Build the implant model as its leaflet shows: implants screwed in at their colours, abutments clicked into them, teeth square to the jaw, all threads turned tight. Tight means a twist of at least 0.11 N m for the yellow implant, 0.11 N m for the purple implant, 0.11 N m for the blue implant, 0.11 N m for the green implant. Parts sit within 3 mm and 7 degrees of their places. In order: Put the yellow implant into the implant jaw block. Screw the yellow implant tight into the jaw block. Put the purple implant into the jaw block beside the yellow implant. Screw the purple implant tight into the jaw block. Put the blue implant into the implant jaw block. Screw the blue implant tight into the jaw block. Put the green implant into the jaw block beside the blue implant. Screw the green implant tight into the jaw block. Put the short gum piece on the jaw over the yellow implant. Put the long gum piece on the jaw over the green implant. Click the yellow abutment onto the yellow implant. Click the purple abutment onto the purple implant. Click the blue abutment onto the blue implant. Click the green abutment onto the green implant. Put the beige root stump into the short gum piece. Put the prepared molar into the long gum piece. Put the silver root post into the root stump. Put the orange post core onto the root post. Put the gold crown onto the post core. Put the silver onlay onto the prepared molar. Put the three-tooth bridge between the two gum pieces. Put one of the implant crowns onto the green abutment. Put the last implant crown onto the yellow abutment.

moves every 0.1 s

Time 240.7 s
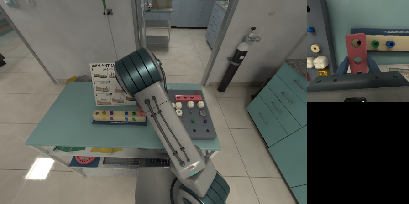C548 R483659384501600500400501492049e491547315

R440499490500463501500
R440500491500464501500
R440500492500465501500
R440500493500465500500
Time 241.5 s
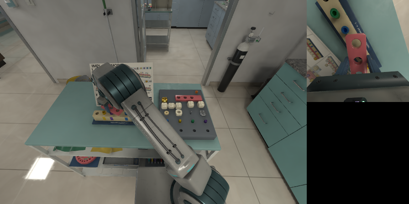C548 R435659378500600500454500411049e479558315

R455507496500462501500
R471509498500469501500
R487506500500481501500
hold
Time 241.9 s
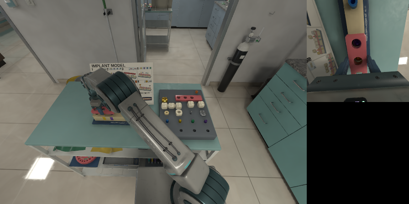C548 R421662377500600500496500400049e474565318

hold
hold
hold
R499502499
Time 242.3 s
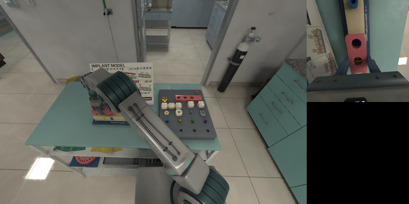C548 R421662377500600500497500400049e474565318

R498505498
R498511498
R499514499
R500514500
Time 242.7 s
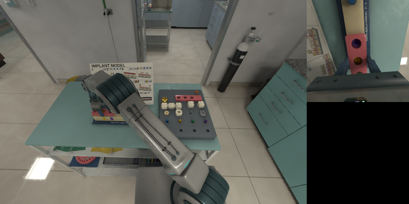C548 R421666377500600500497500400049e473567318

R500510500
R500506500
hold
hold
R500500500500500500500
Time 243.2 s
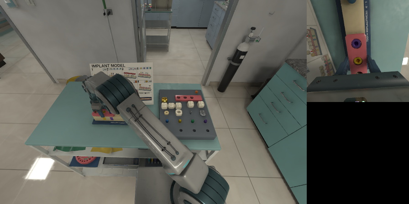C548 R420667377500600501497501400049e473568319

hold
hold
hold
R500500500500500500513
